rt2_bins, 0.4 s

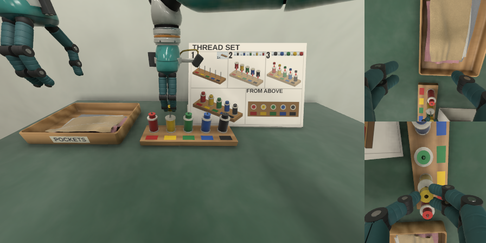R 521 58 112, 0 1 -100, -100 -4 0, 11, tips 0 -15 145, 12 13 147, -12 13 147. L 476 296 204, 1 -1 -100, 100 4 1, 79, tips 0 49 146, 12 -48 147, -12 -48 147. Base. Head 3 32. Camera 198 5 258, 85 5 -53, 5 -100 0

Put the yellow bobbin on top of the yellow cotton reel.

0 128 129 127 128 128 128 255 128 128 128 128 128 128 128 128 128 128 128 128 128 128 128 94 128 128 128 128 128 128 128 128 128 128 128 128 128 128
